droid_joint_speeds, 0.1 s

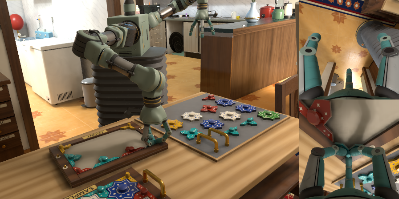R joints 72 102 -97 91 -108 77 82, 242 -660 24, 0 0 -100, 43 90 0, 11, tips 0 -15 132, 12 5 132, -11 6 132. L joints 118 50 -95 112 -109 122 -69, 420 243 299, 0 0 -100, 0 -100 0, 142, tips 0 82 147, 71 -41 147, -71 -41 147. Torso joints 340. Base. Camera 395 -1505 507, -18 92 -34, 98 17 -6

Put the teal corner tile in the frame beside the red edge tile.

[0.00, 0.00, 0.00, 0.00, 0.00, 0.00, 0.00, 0.88, 0.000, 0.000, 0.000, 0.000, 0.000, 0.000, 0.000, 0.000, 0.000, 0.00, 0.00, 0.00, 0.00, 0.00, 0.00, 0.00, 0.00, 0.000, 0.000, 0.000, 0.000, 0.000, 0.000, 0.000, 0.000, 0.000, 0.000, 0.000, 0.000, 0.00]
